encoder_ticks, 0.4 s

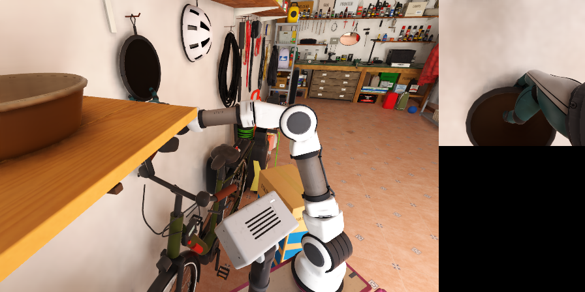R joints -4 22 50 86 -144 37 3, 901 303 1451, 85 -15 50, 34 89 -31, 34, tips 15 22 124, 21 71 125, 4 71 125, -12 71 122. Camera 22 412 1666, 79 -39 -48, -45 -89 -1
2008,2294,2613,3028,408,2467,2077,34,15,22,124,21,71,125,4,71,125,-12,71,122

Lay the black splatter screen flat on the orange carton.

1935,2313,2580,3016,469,2600,2001,20,15,29,124,21,63,125,4,63,125,-12,62,122
